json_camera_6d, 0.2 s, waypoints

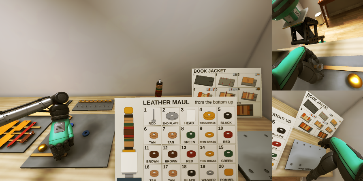R 448 88 268, 1 87 49, 33 -46 82, 96, tips 15 -12 123, 21 106 124, 4 106 125, -13 107 122, -28 104 102. L -318 257 435, -15 90 40, -48 -42 77, 20, tips 15 -22 124, 15 -71 125, 6 -43 74, -10 -40 66, -22 -39 59. Base. Camera 464, -1 -87 -49
{"right": {"position": [0.448, 0.088, 0.268], "rotation": [-0.945, -0.152, 0.288, 0.326, -0.464, 0.824], "gripper": 0.096, "thumb": [0.015, -0.012, 0.123], "index": [0.021, 0.106, 0.124], "middle": [0.004, 0.106, 0.125], "ring": [-0.013, 0.107, 0.122], "little": [-0.028, 0.104, 0.102]}, "left": {"position": [-0.318, 0.257, 0.435], "rotation": [-0.863, 0.082, -0.498, -0.483, -0.422, 0.767], "gripper": 0.020, "thumb": [0.015, -0.022, 0.124], "index": [0.015, -0.071, 0.125], "middle": [0.006, -0.043, 0.074], "ring": [-0.010, -0.040, 0.066], "little": [-0.022, -0.039, 0.059]}, "base": [0.000, 0.000, 0.000]}

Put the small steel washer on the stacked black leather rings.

{"right": {"position": [0.448, 0.088, 0.268], "rotation": [-0.945, -0.152, 0.288, 0.326, -0.464, 0.824], "gripper": 0.096, "thumb": [0.015, -0.012, 0.123], "index": [0.021, 0.106, 0.124], "middle": [0.004, 0.106, 0.125], "ring": [-0.013, 0.107, 0.122], "little": [-0.028, 0.104, 0.102]}, "left": {"position": [-0.317, 0.260, 0.437], "rotation": [-0.863, 0.083, -0.498, -0.483, -0.423, 0.767], "gripper": 0.020, "thumb": [0.015, -0.022, 0.124], "index": [0.014, -0.071, 0.125], "middle": [0.006, -0.043, 0.074], "ring": [-0.010, -0.040, 0.065], "little": [-0.022, -0.039, 0.058]}, "base": [0.000, 0.000, 0.000]}
